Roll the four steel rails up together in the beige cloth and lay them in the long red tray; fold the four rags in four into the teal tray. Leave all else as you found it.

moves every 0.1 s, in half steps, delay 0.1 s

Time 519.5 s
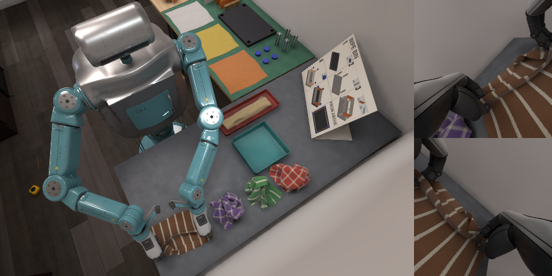C564 R442750252501600498544498410000t516543622i521558624m504558623e362694301 L485750271501600498456502590000t516458622i521443624m504442624e494686363

Li500513495
Rt502517493i499486495 Lt502482492m500507497
Rm500495499 Li499514495m500507497
Rt501518492
Ri499485494
Rt502519492m500494498 Lt501481491i498514494m500507497
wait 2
Rt502520491i500484494
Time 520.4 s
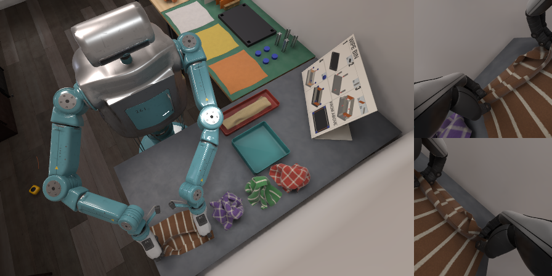C564 R442750252501600498544498410000t516543623i520558625m504556624e362694301 L485750271501600498456502590000t516458622i521444625m504443624e494685363

Lm501507497
hold
Ri500483493m501494497
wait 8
R500490500e496490495 L502490501
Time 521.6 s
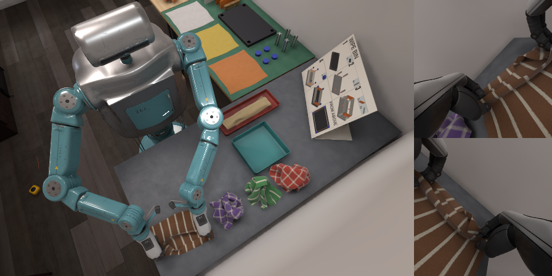C564 R442750252501600498544498410000t517542623i523557625m505556624e362694301 L485750271501600498456502590000t516458622i521444625m505443624e494686363

R500478500e495484492 L502478501e511484497
R500472500 L502472501e514480497
R500470500 L499470502
R499466502 L498466503500498500500
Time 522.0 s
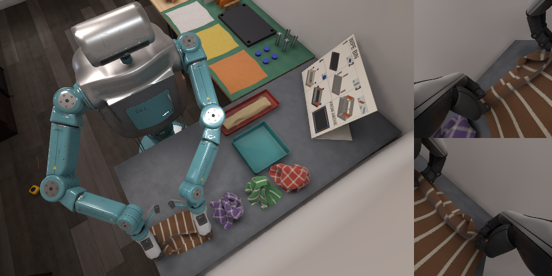C564 R442745252501600498544498410000t517542623i523557625m505556624e361691300 L486745271501600498456502590000t516458622i521444625m505443624e498682363

R500458504500498500500 L499458506
R500452507498496499500 L498452511500498500500
R500450507 L499450513500498500500
R500450507500498500500 L499450513500496500500
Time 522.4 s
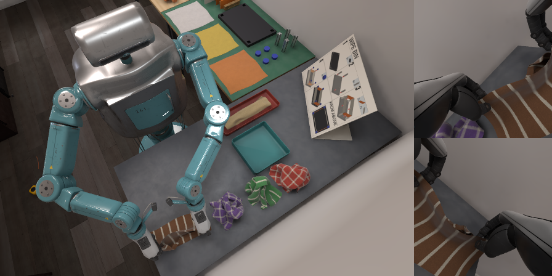C564 R441736253501600497545497411000t517542623i523557625m505556624e359688299 L485736273501600497455503589000t516458622i521444625m505443624e503678364

R501450510500496500500 L496450514
R498454515 L493454522498496499500
R496458518498498499500 L492460528e528474508
R492466524498496499500 L488464535500496500500e527476510
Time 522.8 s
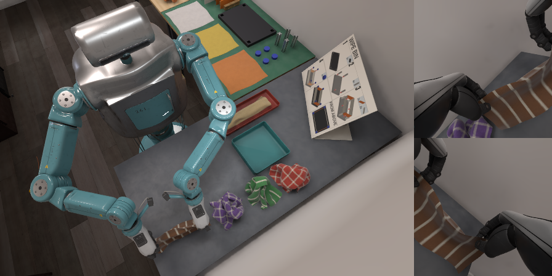C564 R441726256502600497547496412000t517542623i523557625m505556624e357684298 L484726277502600496453504588000t516458622i521444625m505443624e508673365

R490470527 L486468538501496498500
R489470529500496500500 L485470540
R490472527 L486472538498498499500
R494482517500498500500 L491482525
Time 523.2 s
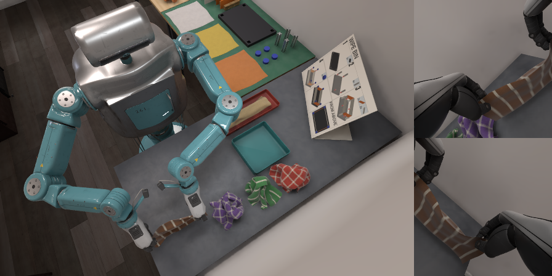C564 R439719262502600496550495413000t517542623i523557625m505556624e354682298 L481719285503600496451505587000t516458622i521444625m505443624e514671368

hold
R500500500
hold
hold
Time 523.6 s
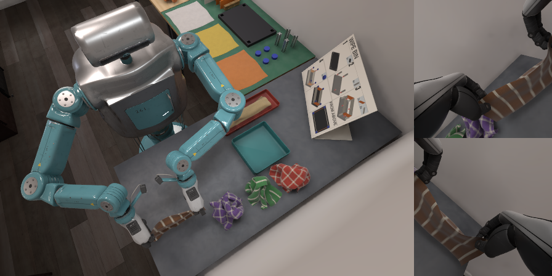C564 R439717263502600496550495414000t517542623i523557625m505556624e353682298 L481717287503600495450506587000t516458622i521444625m505443624e514670368

hold
hold
hold
hold
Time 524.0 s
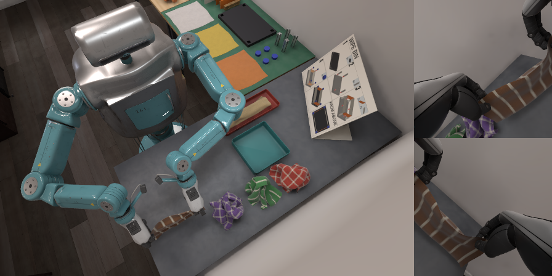C564 R439717263502600496550495414000t517542623i523557625m505556624e353682298 L480717287503600495450505587000t516458622i521444625m505443624e514670368

hold
hold
hold
hold
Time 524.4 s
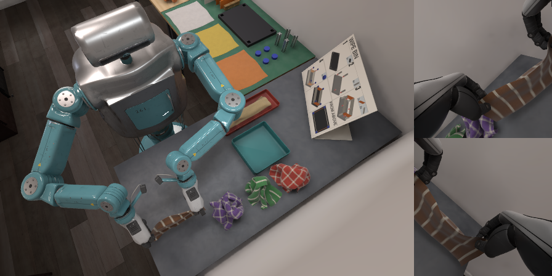C564 R439717263502600496550495414000t517542623i523557625m505556624e353682298 L480717287503600495450505587000t516458622i521444625m505443624e514670368

hold
hold
hold
hold
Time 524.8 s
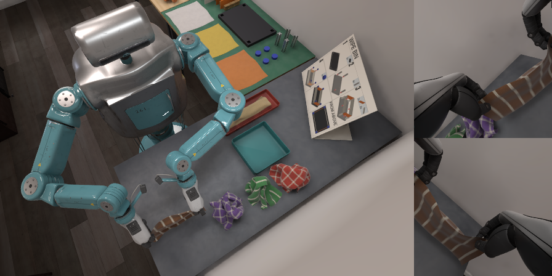C564 R439717263502600496550495414000t517542623i523557625m505556624e353682298 L480717287503600495450505587000t516458622i521444625m505443624e514670368

hold
hold
hold
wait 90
R487502525e479494503 L487502525502498501500
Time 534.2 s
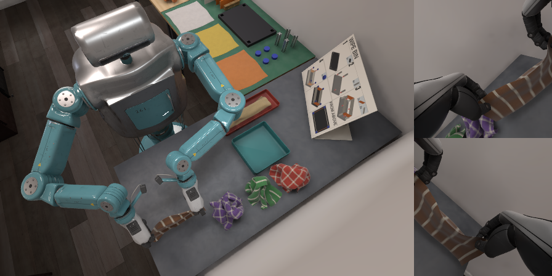C564 R439717263502600496550495414000t517542623i523557625m505556624e353682298 L480717287503600495450505587000t516458622i521444625m505443624e514670368

R475504548500498500500 L471504550
R469504558 L466504562500496500500
R469506558502496501500 L467504560503496499500
R470506556 L470506559e508502505
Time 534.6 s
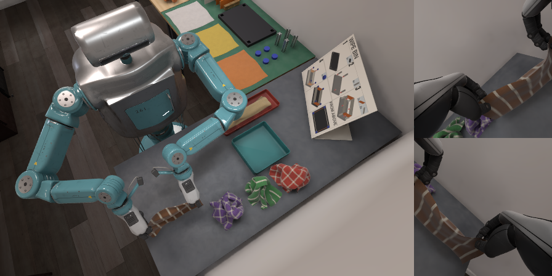C564 R435718271503600495551495414000t517543623i523557625m505556624e348681299 L476718296502600495449505586000t516458622i521444625m505443624e516672370

R471506555503498502500 L470506559502498501500e507502504
R474508550 L473508554502498501500e502506504
R478510543503498502500 L477512545503498502500e499508502
R482512536 L480514537
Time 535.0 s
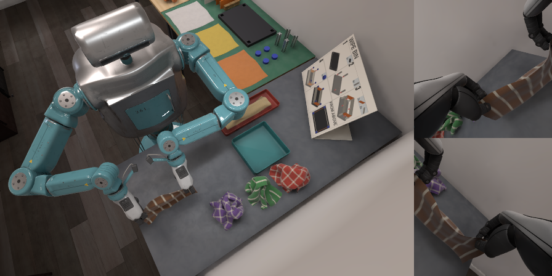C564 R428720284502600497552496415000t517543623i523557625m505556624e340681302 L469720310502600497447504585000t516458622i521444625m505443624e518673371

R484516530503500502500 L484516530504500500500
R486518527503500502500 L486516527504500500500
R488518523503500502500 L488518523505500503500
R492520514503500502500 L493520515
